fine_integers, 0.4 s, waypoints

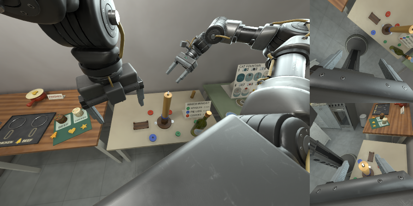R 471 -359 1151, -2 77 -64, 100 2 0, 78. L 314 -44 1252, 0 0 -100, 0 -100 0, 110. Base. Camera 116 -39 1493, 55 -32 -77, -50 -86 0
47111,-35936,115090,-16781,-17155,-7820,7849,31393,-4380,125169,-31404,-12,11,11000,0,0,0

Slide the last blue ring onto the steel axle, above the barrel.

45422,-30260,117909,-18706,-17684,-6859,8549,31414,-4361,125167,-31410,-8,-1,11000,0,0,0
